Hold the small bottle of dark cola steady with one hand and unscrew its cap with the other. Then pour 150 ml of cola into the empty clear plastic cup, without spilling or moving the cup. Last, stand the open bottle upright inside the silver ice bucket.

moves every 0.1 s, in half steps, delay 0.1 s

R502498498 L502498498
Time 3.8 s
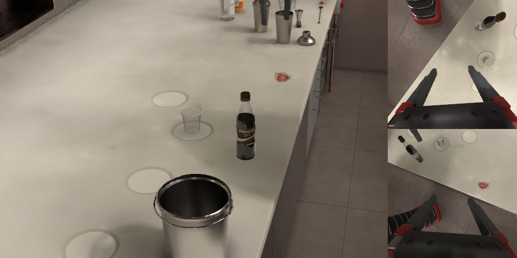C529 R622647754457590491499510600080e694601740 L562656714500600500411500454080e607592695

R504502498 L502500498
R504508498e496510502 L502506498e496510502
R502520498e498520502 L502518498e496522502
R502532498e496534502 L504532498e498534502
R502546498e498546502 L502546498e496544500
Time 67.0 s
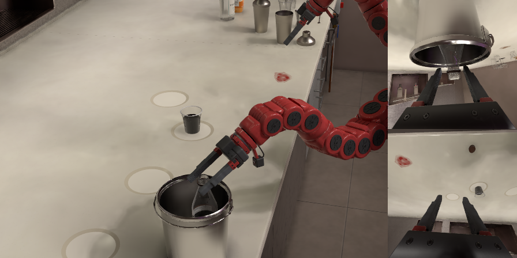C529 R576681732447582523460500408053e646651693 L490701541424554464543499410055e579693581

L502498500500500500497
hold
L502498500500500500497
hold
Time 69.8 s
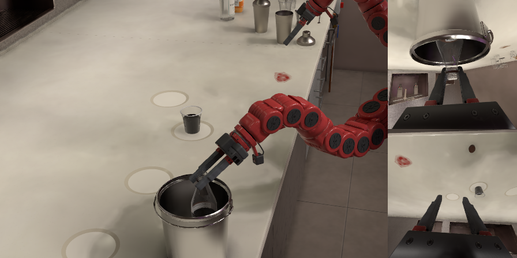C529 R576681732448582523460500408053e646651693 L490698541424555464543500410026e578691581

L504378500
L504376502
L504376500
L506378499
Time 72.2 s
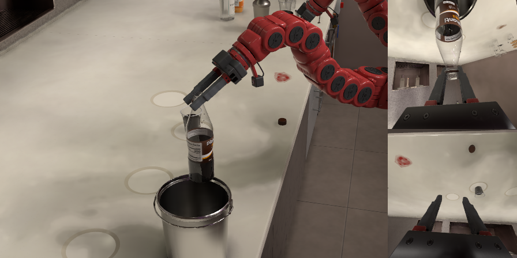C529 R576681732447582523460500408053e646652693 L489645546424554465541500409026e573642588

L480496621500514500500
L476504620500514500500
L471518614500514500500
L468534606500514500500
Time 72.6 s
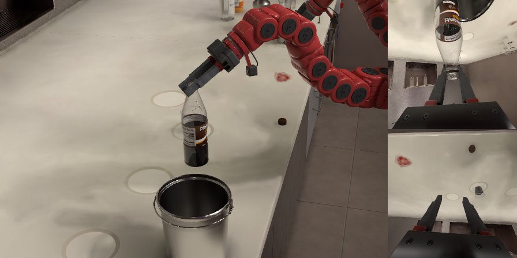C529 R576681732447582523460500408053e646652693 L486645564421554471535500406026e570644597

L467558593500514500500
L465576579500514500500
L467594562500514500500
L468602552500512500500
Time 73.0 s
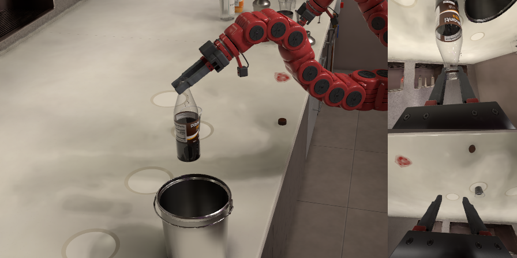C529 R576681732447582523460500408053e646652693 L480653579419554476528499404026e567652605

L471610546502512500500
L471614544502512500500
L473614541502512500500
L472612539500512500500
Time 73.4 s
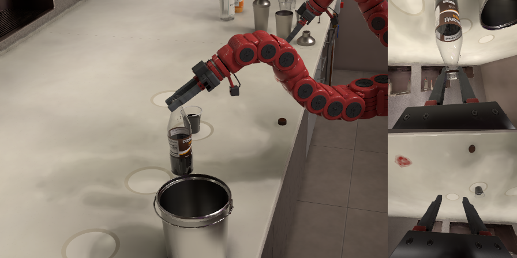C529 R576681732447582523460500408053e646652693 L474670587418554482522500402026e565667607

L476608537500512502500
L480606535500510500497
L485594528500508502500
L490584519500506500497
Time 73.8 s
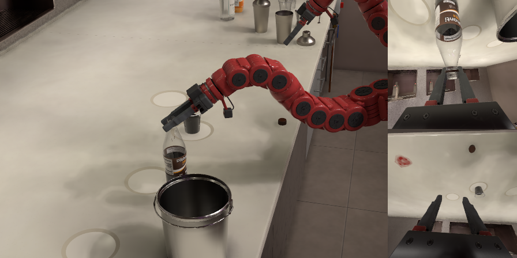C529 R576681732447582523460500408053e646652693 L470687593417554487515500401025e565680608

L497564512
L501544506
L502526502
L504514500500500500540
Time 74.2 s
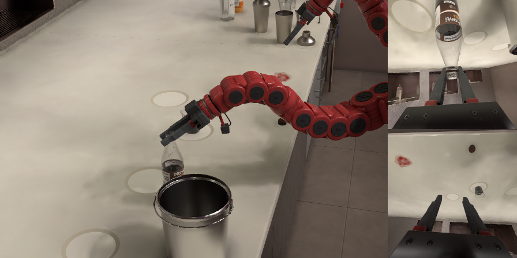C529 R576681732447582523460500408053e646652693 L468700596417554489513500401025e566689609

L504504500500500500540
L504500500500500500540
L502500498500500500540
L502498498500500500538
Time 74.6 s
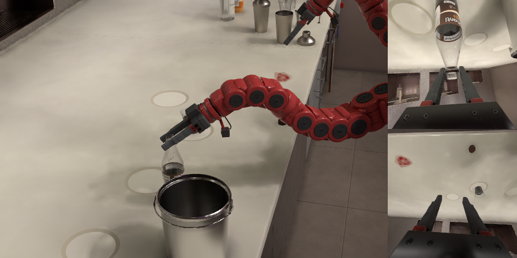C529 R576681732447582523460500408053e646652693 L468702596417554489513500401042e567691609

hold
hold
hold
hold
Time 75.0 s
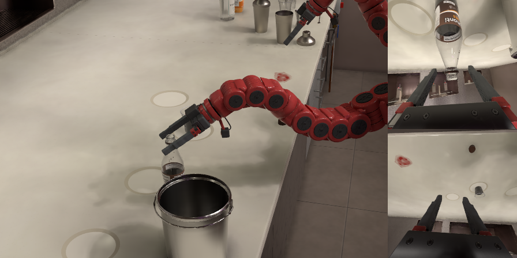C529 R576681732447582523460500408053e646652693 L468702596417554489513499401080e567691609

hold
L502506500500500502500
L502516500499500506500
L502536500499500512500
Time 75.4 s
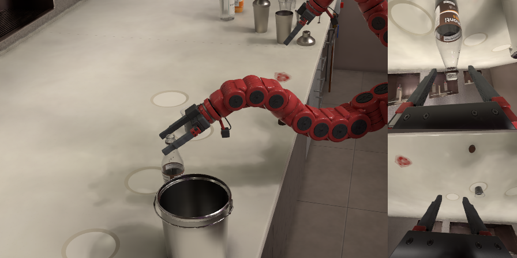C529 R576681732447582523460500408053e646652693 L468702596417554489513499401080e567691609

L502552500498500518500
L502568498499500522500
L502580498497500525500
L500584498499500522500
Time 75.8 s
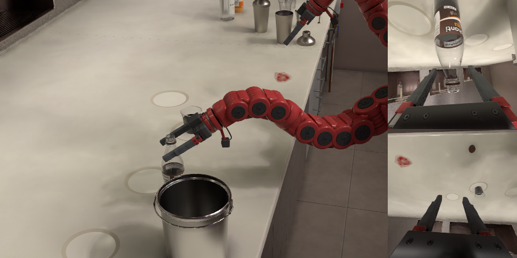C529 R576681732447582523460500408053e646652693 L468709596413548488513500401080e570701609

L500588498498500518500
L498584498498500516500
L500580498497500512500
L500564498499500510500
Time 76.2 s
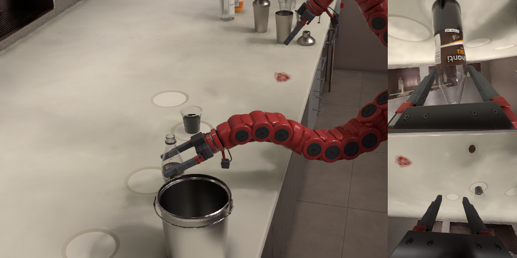C529 R576681732447582523460500408053e646652693 L467722596409539488513500401080e576715609

L502544500499500508500
L502524500
hold
hold
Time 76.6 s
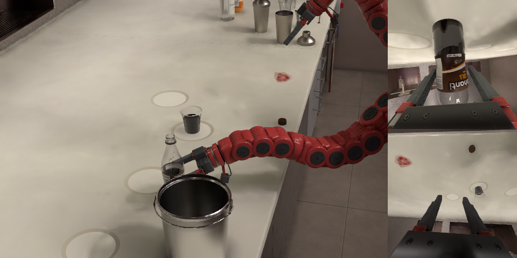C529 R576681732447582523460500408053e646652693 L467731596407534488513500401080e578722609

hold
hold
L504498498500500500495
hold
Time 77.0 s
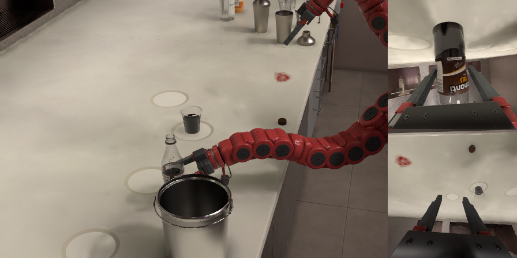C529 R576681732447582523460500408053e646652693 L467732596407534488513500401080e579722609

hold
L502496500500500500495
L502496500500500500495
L502496500500500500495
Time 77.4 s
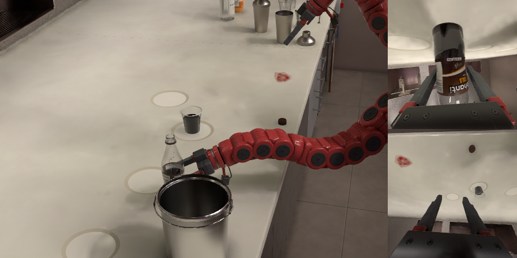C529 R576681732447582523460500408053e646652693 L467732595407534488513500401072e579723609

L502496500500500500495
L502496500500500500495
L502496500500500500495
L502496500500500500495
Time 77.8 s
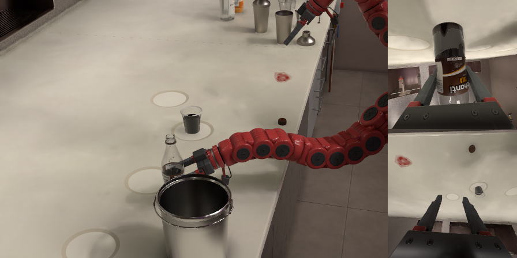C529 R576681732447582523460500408053e646652693 L467732596407534488513499401062e578722609

L504496498500500500495
hold
L504494498502500502495
L502484498
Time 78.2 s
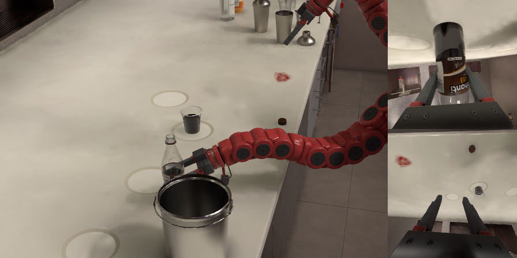C529 R576681732447582523460500408053e646652693 L467732596407534488513499401059e578722609

L502472498500500500505
L502456500
L502446500
L504454500
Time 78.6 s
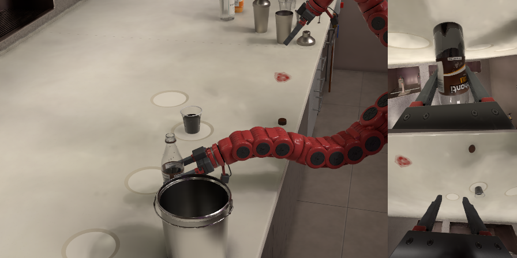C529 R576681732447582523460500408053e646652693 L466730595407534488513500401058e578721609

L504470500
hold
hold
hold
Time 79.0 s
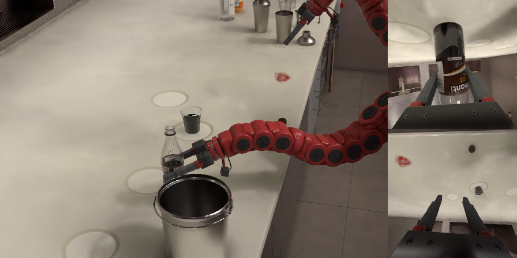C529 R576681732447582523460500408053e646652693 L467725595407534488513499401058e577719609

L505494511502502502500
L511492525504504502500
L518492550510510501500e508512519
L525492574514514502500
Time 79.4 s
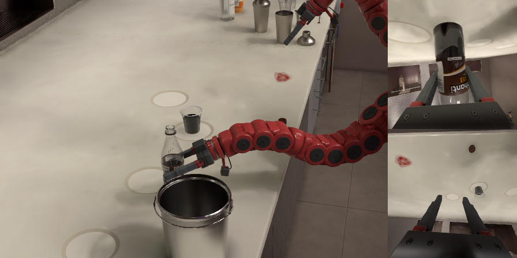C529 R576681732447582523460500408053e646652693 L467724597407534488512500401058e578719609

L533490597518520502500
L540486616520524502500
L545486628522526501500
L546486634524526501500
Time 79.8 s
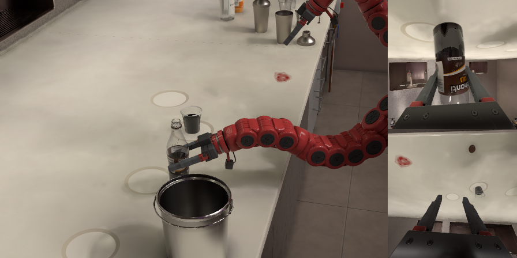C529 R576681732448582523460500408053e646651693 L471724610406534499504508400058e581722614

L548488635526526499500
L548488635528528497500
L550482635528528497500
L552484635528528497500
